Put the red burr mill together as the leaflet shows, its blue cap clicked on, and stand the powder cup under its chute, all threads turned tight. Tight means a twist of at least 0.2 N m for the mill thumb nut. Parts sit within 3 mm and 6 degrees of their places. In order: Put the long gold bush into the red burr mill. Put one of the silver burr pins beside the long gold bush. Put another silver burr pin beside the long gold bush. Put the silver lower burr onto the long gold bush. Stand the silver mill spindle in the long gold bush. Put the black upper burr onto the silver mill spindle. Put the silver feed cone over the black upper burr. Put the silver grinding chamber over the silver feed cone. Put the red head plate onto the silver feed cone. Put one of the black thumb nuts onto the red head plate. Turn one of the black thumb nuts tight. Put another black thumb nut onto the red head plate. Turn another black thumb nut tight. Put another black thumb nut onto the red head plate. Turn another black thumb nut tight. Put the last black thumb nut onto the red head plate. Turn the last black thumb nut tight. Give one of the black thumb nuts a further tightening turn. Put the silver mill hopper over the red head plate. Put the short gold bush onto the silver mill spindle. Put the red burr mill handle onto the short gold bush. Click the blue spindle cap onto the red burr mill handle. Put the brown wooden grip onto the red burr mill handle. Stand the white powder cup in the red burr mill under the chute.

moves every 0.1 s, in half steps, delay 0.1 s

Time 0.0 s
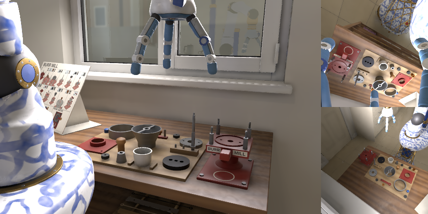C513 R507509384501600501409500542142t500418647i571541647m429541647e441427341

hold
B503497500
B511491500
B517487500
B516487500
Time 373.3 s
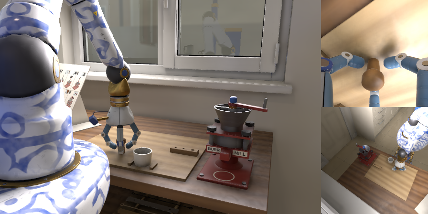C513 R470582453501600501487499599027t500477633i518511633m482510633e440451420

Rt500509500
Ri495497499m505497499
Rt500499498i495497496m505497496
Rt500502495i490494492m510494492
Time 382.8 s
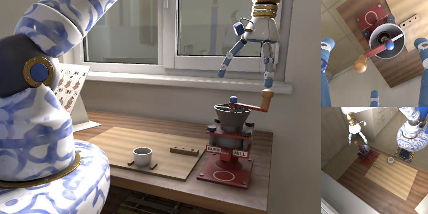C513 R561519426493600504487495599142t500417646i571541646m429541647e487450403

R434522505504480500500t500509500i492496500m507496500
R422532506508466501500t500512500i489494500m510494500
R418536506512454503500t500511500i490494500m509494500
R420538506514446505500t500508500i490494500m509495500
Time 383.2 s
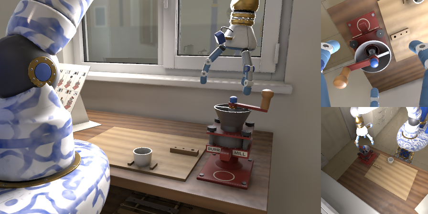C513 R545525428491599508465489593124t500430647i560535647m439535647e476442399

R422540506515444507500t500506500i490494500m509495500
R420542506515442507500t500505500i490494500m509495500
R422544506515442509500t500505500i490494500m509495500e487490491
R422546506513442511500t500507500i490494500m509495500
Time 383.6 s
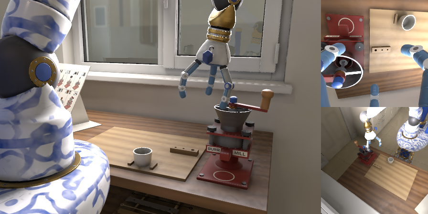C513 R527535429482597513430478567102t500437647i549528647m449529647e472437394

R426546506511442513500t500508500i490494500m509495500
R426546506511442513500t500509500i491495500m509494500
R426550508509442515500t500508500i496498500m508495500
R426552508507442515500t500508500i497498500m504497500
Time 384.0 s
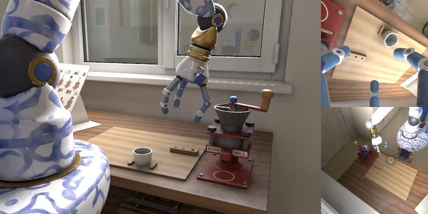C513 R511545431468594509411466530080t500447647i539522647m460523647e473439396

R428554508505444516500t500508500m503498500
R432554507505450514500t500504500
R440554507503464510500t500505500i499500500
R450552504501476508500i495498499m505497499
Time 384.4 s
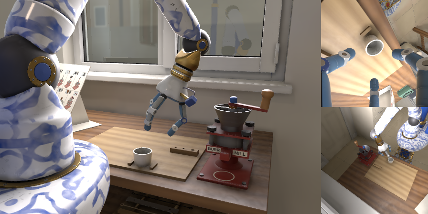C513 R496557432457590498410457495072t500454647i537521647m462522647e476443402

R464546503500486504500t500502500i499500500m501500500e502520528
R480534502t500501500i501500500
R492518501m498501500
hold
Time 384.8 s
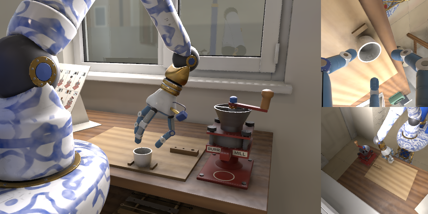C513 R491565433456590495411455489069t500457647i537521647m463521647e476447406

hold
hold
R508510499500506500500
R514522499500510500500
R512530499500512500500
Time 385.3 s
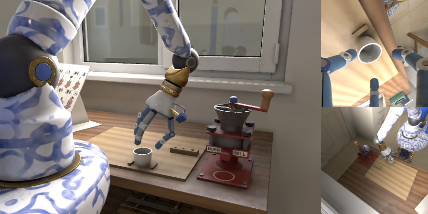C513 R492567433456590497411456492070t500457647i537521647m463521647e478448407

R506532498500510500500
R498532498500506500500e526514498
R490530499e527510492
R490520499e519506492
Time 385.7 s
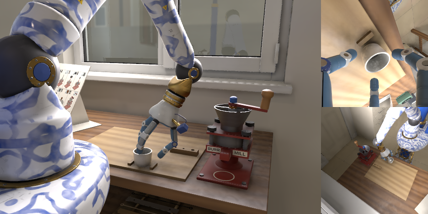C513 R492574433455589499411455497070t500457647i537521647m463521647e483451407

R492512499e512502495
R496506500
R498502500
hold
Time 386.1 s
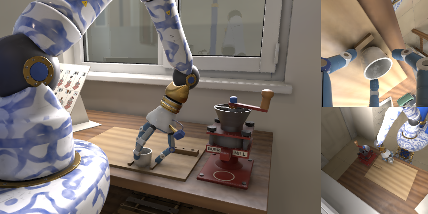C513 R491576432455589499411455497070t500457647i537521647m463521647e485452407

Rt500506500i495497500m505497500
Rt500511500i490495500m510495500
Rt500512500i489494500m511494500
Ri493496500m507496500
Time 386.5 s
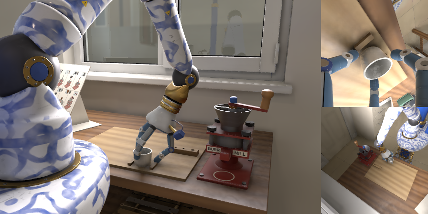C513 R491576432455589499411455497057t500464647i532518647m468518647e485452407

Rt500501499i496498498m504498498
Rt500505497i490495496m511495496
Rt500510495i483491493m517491493
Rt500510496
Ri484493495
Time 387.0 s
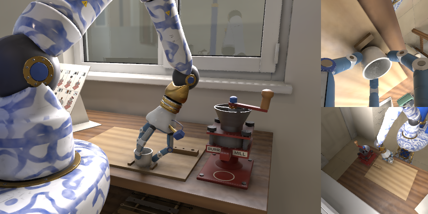C513 R491576432455589499411455497051t500469645i531516646m470516646e485452407

Rm516493495
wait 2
R507484489500502500500
R518468474500510500500
R537462455500534500500
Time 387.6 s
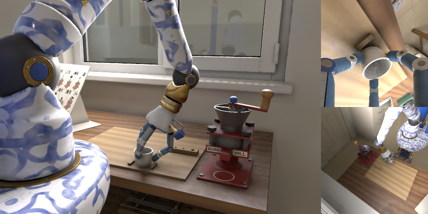C513 R492574431455590500410455498051t500469645i531516646m470516646e485449404

R550466442500562500500
R555470437500582502500
R556474443500590502500
R556478449500594502500e496474446
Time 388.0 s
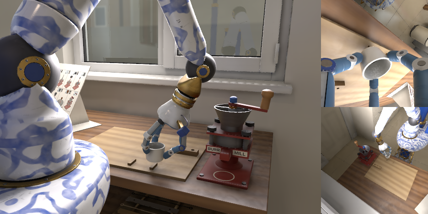C513 R503567419460589521420455540051t500469645i530516646m470516646e487442390

R558478451500596502500
R561480455500594500500
R563482461500592500500
R564482467500592500500i484494495m516494495
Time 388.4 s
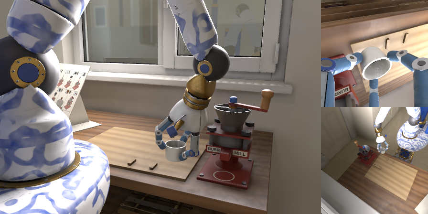C513 R516563410484589543467454582051t500469645i531516646m470516646e484437380

R566482469500594500500
R570484472500584500500
R574488476500570498500
R561502483500542498500
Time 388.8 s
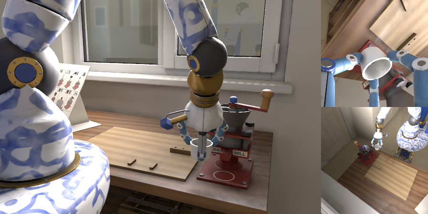C513 R532559403513588545524453585051t500469645i530516646m470516646e481435376

R540518493500516500500
R522548498
R506570502500500498500e558540525
R500568500
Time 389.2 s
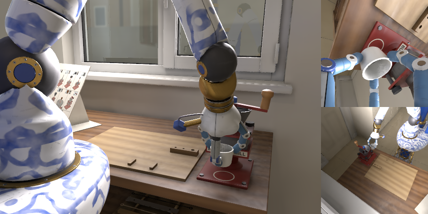C513 R540568402519588543536453581051t500469645i530516646m470516646e491441380

R498552502
R498528500i483495495
hold
hold
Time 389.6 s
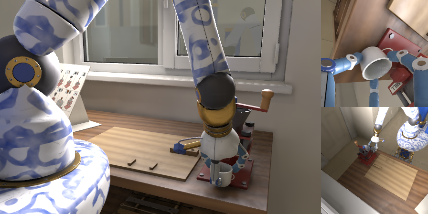C513 R540575402519588543535453581051t500469645i530516646m470516646e496446382

hold
hold
R502500504
R503500508
R503500510
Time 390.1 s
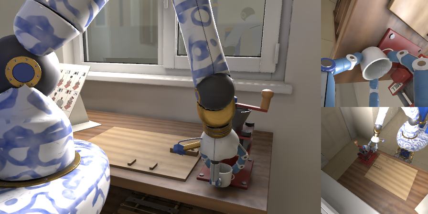C513 R540575402520588543535453581051t500469645i530517646m470516646e496446383

R503500510
R503500508502500500500
R503500508
R505500508
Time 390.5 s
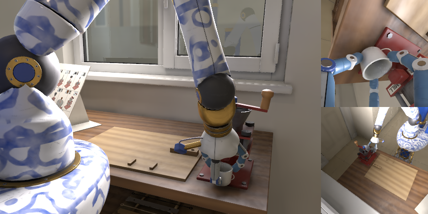C513 R541575404519588544535452581051t500469645i530517646m470516646e496447383

R505500510t500508498m517494495
R503498510
R503498510
R505500510
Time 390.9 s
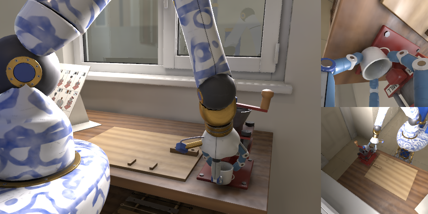C513 R541575406519588544535452580051t500469645i530517646m470516646e496447384

R505500510
R505498510
R505498510
R505500510
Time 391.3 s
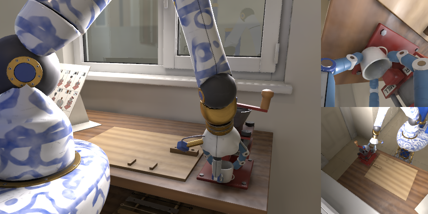C513 R543575409520588544535452580051t500469645i530517646m470516646e496447385

R503500510
R503500508
R505500508
R505500510
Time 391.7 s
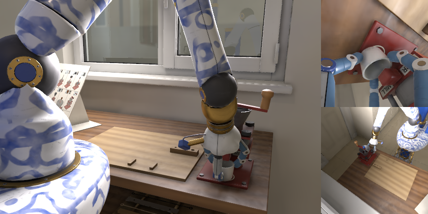C513 R543576410520588544535452580051t500469645i530517646m470516646e497448386

R505500512m518495495
R503498510
R503498508
R502502506
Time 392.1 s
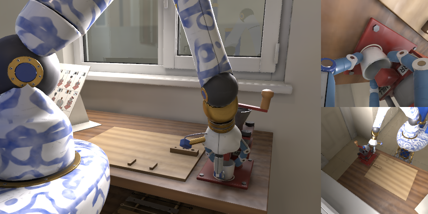C513 R544575413520588544535452580051t500469645i530517646m470517646e496448387

hold
R500502500
hold
hold
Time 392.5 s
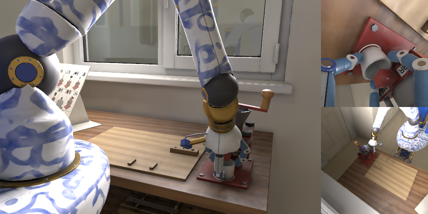C513 R545576413520588544535452580051t500469645i530517646m470517646e497448387

Rm518494494
Rt500506498i487496496m513496496
Rt500502499i495499499m505498499
Rt500499500i501500500m499500500
Rt500499500i501500500m499501500
Rt500498500i501501500m499501500
Rt500498500i501501500m499501500
Rt500493500i504503500m496503500
Rt500493501i505504500m495503500
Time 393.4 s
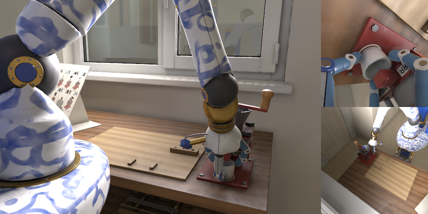C513 R545576413520588544535452580057t500466646i533518646m467518646e497448387

Rt500494501i504503500m497502500
Ri501501500
Rt500498500
hold
Rt500499500
R500500498
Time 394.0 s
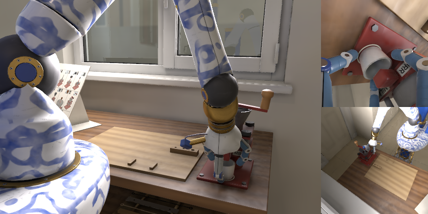C513 R545576413520588544535452580067t500458646i536521646m464521646e497448387

hold
R498500498
R498496496
R495484488
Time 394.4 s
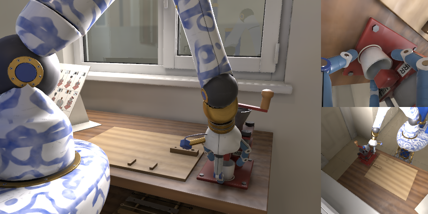C513 R544575412520588544535452580068t500458646i536521646m464521646e497448387

R492470481
R488460473
R485456467
R485458465
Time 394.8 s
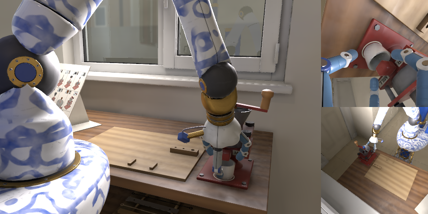C513 R542568407520588544535452580068t500458646i536521646m464521646e491442382

R485460463
R485464463
R485470467
R490484481
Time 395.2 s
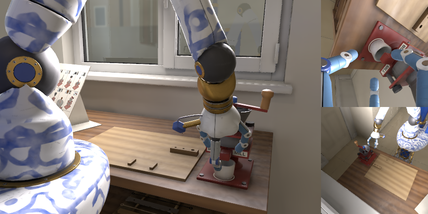C513 R538560399520587544535452580068t500458646i536521646m464521646e484436376

hold
hold
hold
hold
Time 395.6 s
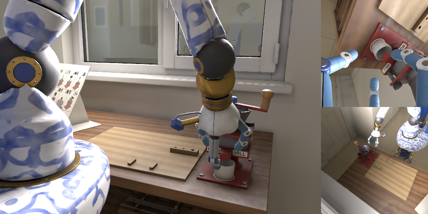C513 R538560398520588544535452580068t500458646i536521646m464521646e483436376

hold
hold
hold
hold
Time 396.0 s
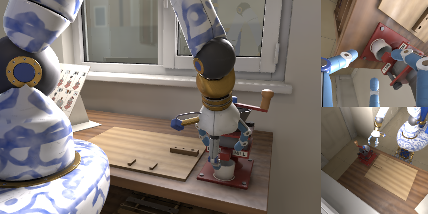C513 R538560398520588544535452580068t500458646i536521646m464521646e483436376

hold
hold
hold
hold
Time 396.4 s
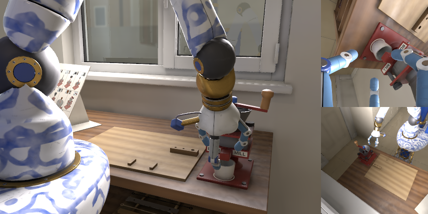C513 R538560398520588544535452580068t500458646i536521646m464521646e483436376

done
